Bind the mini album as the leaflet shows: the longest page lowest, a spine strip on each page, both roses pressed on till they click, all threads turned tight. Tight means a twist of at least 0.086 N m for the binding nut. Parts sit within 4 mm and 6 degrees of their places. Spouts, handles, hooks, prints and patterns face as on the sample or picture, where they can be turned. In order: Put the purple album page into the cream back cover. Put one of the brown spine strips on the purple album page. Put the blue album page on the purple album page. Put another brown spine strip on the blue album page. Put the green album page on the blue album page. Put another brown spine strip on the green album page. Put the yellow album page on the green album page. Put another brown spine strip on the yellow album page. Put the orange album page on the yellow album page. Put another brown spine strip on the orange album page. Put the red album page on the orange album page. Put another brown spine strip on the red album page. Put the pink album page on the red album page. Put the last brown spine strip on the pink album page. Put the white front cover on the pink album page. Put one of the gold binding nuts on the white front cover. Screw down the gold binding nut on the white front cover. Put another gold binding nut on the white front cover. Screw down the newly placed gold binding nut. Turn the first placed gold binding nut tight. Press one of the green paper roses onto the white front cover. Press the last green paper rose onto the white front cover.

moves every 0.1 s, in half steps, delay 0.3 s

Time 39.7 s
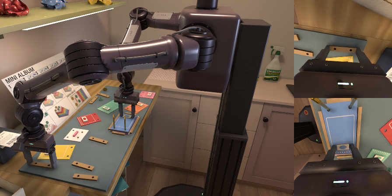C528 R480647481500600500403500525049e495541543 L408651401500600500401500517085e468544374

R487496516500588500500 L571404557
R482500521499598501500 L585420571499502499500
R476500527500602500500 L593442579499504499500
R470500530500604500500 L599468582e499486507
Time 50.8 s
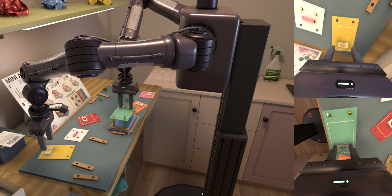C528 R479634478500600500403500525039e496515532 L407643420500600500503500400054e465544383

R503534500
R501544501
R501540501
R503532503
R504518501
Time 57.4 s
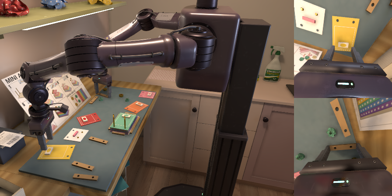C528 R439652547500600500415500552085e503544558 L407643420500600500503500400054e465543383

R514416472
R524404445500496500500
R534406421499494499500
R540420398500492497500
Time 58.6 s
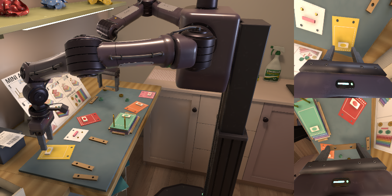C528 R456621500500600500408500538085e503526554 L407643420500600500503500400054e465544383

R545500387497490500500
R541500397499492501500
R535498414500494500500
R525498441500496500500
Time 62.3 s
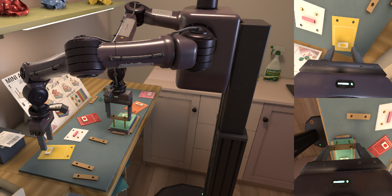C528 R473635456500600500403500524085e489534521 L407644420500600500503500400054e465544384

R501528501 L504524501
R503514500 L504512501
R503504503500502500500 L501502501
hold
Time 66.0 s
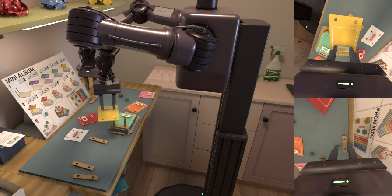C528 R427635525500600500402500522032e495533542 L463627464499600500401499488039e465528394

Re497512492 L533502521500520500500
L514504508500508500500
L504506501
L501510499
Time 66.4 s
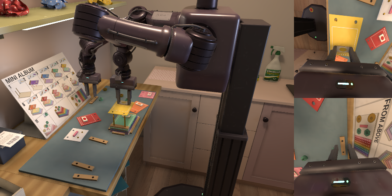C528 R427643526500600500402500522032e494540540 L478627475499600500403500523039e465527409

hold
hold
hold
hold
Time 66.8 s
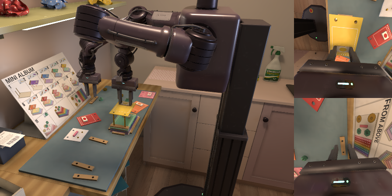C528 R426643526500600501402500522032e494540540 L478629476500600500403500525039e465528411

hold
R504498496 L500500494
hold
hold
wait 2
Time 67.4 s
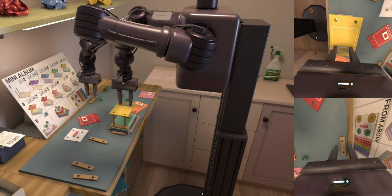C528 R427643526500600501402500522032e494540540 L478629476500600500403500524039e464528410

L501502499
L501512499
L501522499
L501522499
L501518499
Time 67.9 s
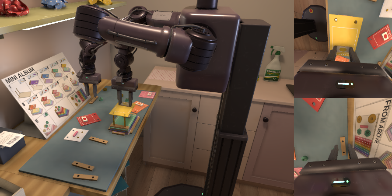C528 R427643526500600501402500522032e494540541 L478629475500600500403500525039e464529410

hold
L501502499
hold
hold
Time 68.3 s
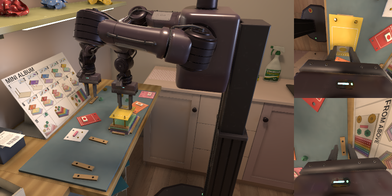C528 R427643526500600501402500522032e494540541 L478634475500600500403500524039e464532411

hold
R503504500 L501506499
R504512499 L503516497
R504522499 L503530497
R501532499e496538484 L501538499
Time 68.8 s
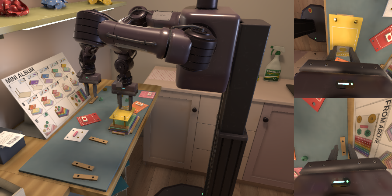C528 R427644526500600501402500522032e494540540 L478635475500600500403500524039e464532412

R501532499e496540484 L501532499
R504526499 L503520500
R504514499 L503508500
R504506499
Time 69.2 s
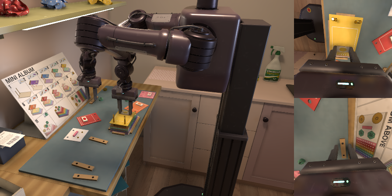C528 R427649526500600500402500522032e493544539 L478641475500600500403500524039e464536413

hold
hold
R503498500500500500476 L501500499500500500510
hold
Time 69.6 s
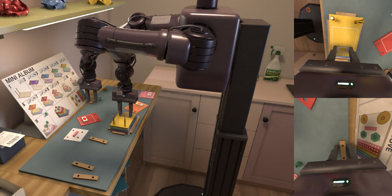C528 R427652526500600501402500522032e493548539 L478643475500600500403500525039e464537413

R504498499
L501498499
hold
hold
hold
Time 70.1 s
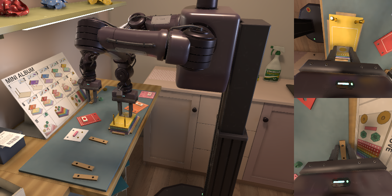C528 R427653526500600500402500522020e493548538 L478644475500600500403500525043e464537413

hold
R504484499 L501484499
R506464497500502500500 L500466494500504500540
R510438487500508500500 L497446480500520500540e501460473
R521418473500516500500 L494434463500540500540e504444456
R538410450500530500500 L483446438500566500540e508444438
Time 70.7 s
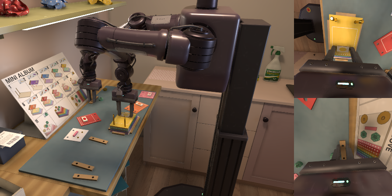C528 R427651526500600500402500522017e493547539 L478642475500600500403500525049e464537413

R552418428500546500500 L476470417500588500531e511452421
R562442409500560500500e506476508 L472488398500598500500e517462409
R569468400499570499500e499480493 L467496388500602500500e524470405
R572488397499574499500e492484480 L466500390499602499500e528476407
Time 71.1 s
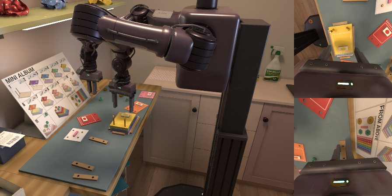C528 R431635520499600500406499535017e496537545 L476630468499600500415500553083e465526403

R571496398499574499500e487490470 L469502393499602499500e534482412
R569498402500574500500e484492462 L470506397500600500500e537488421
R569500405500572500500e483492455 L470512400500596500500e537492429
R565500409500568500500e482500453 L473518402499594501500
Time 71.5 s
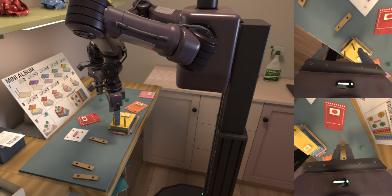C528 R445627499500600500435499576017e497532546 L468629444500600500475500597100e470518382

R561500414499564499500e483500452 L472524407499590501500e533514439
R557500424499556499500e486500452 L472526409500588500500e535538428
R547498436500544500500e487498456 L473530411500588500500e537552432
R540498449500536500500e493492459 L475532409499588501500e540552435
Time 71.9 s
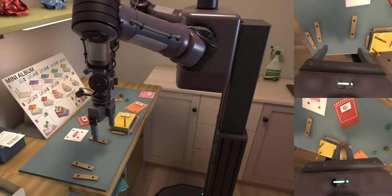C528 R460627478499600501483499599017e494530537 L462632421500600500547500588100e479516365

R527500467500524500500e496494470 L476528417499588501500e540554443
R516502484500514500500e496502484 L479524425499586501500e538552456
R507508496e499508493 L484518445499566501500e525540469
R504510501 L490510467500542500500e516526484
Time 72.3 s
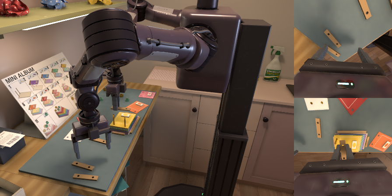C528 R471627462500600501521499598017e491528526 L454640398500600501595500533100e491529346

R503508503 L497502486500522500500
hold
hold
hold
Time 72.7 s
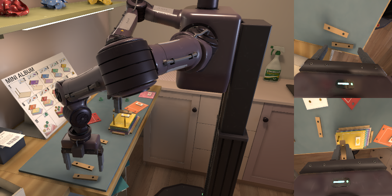C528 R472629460500600501525499597017e490530525 L451643388500600501600500492100e495535342

hold
L501498501
hold
L503498503
R501500504 L501498504
L501498504
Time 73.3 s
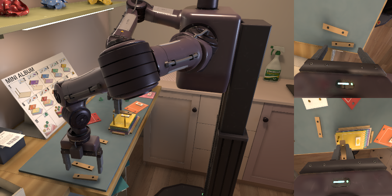C528 R472629460500600501524499597017e490530525 L451643387500600501599500489100e496536341

hold
hold
R496498496
R490498487
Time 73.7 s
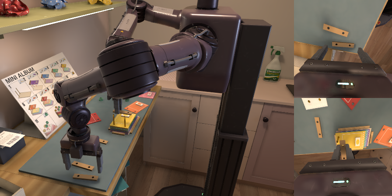C528 R472629461500600501524499597017e490530525 L451643388500600500599500489100e495536342

R486498483
R487500484
R494504492499500501500
R500510500
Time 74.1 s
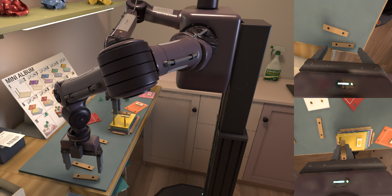C528 R469629458500600501524499597017e490530522 L451643388500600501599500489100e495536342

R503518503
R503524503
R501518501
R501510501
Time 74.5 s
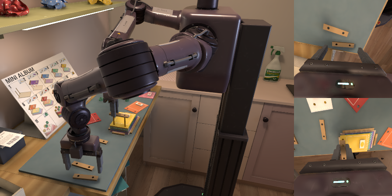C528 R468632457500600500524500597017e489532521 L451643388500600501599500489100e495536342

hold
hold
hold
R503506503
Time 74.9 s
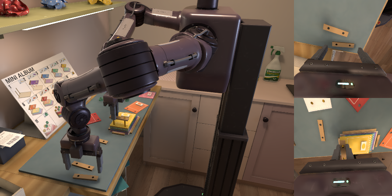C528 R468635457500600500524500597017e489534521 L451643388500600501599500489100e495536342

R504516501
R503530500
R503536500
R503530503
R501516501500500500510
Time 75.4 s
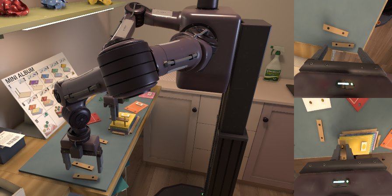C528 R468637457500600500524500597017e489536520 L451643388500600501599500489100e495536342

R504506501
hold
hold
R501498501
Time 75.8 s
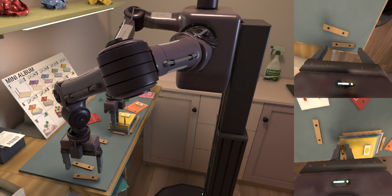C528 R468643457500600500524500597017e489539519 L451643388500600501599500489100e495536342

hold
hold
hold
R501484501
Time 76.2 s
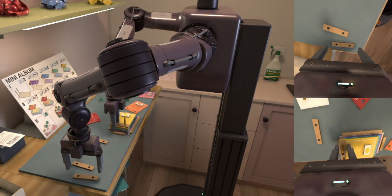C528 R468643457500600500524500597027e489539519 L451643388500600501599500489100e495536342

R503466503
R504446501
R503436503500498500527e506458506
R506448508500496500500
R510470518500492500500
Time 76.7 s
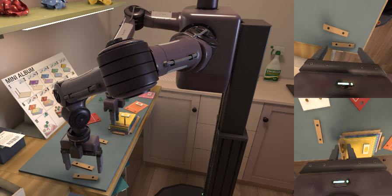C528 R468640457500600500524500597027e489537520 L451643388500600501599500489100e495536342

R520488542500480500500
R528498568500468500500
R538508592500452500500
R547516609500440500500
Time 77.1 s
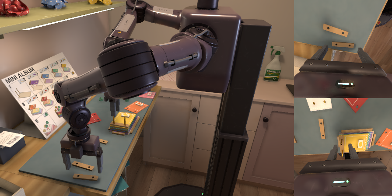C528 R470629460500600500519500598050e491529526 L451643388500600501599500489100e495536342

R550524617500434500500
R551530619500430500500e547484581
R550534617500428500500e554496585
R548536613500432500500e565534599
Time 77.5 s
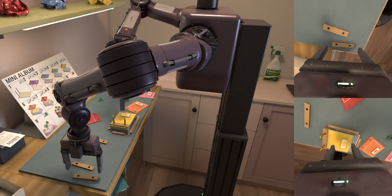C528 R477631478499600500486500599054e496526540 L451643388500600501599500489100e495536342

R545534605501442499500e574560599
R540528591501452499500e578558586
R528518565500466500500e562544557
R518510541500480500500e540518531
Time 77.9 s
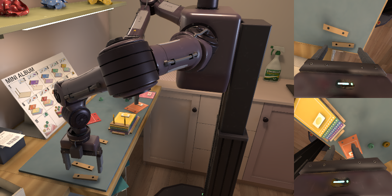C528 R488639506499600500434500575054e513531567 L451643388500600501599500489100e495536341

R508504517e514508508
R501500504
hold
R500498500500500500500
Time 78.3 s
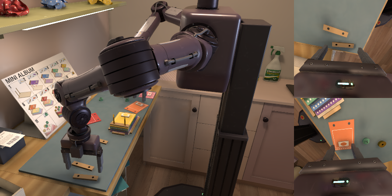C528 R494643519500600500419500559054e522536575 L451643388500600500599500489100e495536342

R503500500
R503506500500498500500
R503512500
R501524501
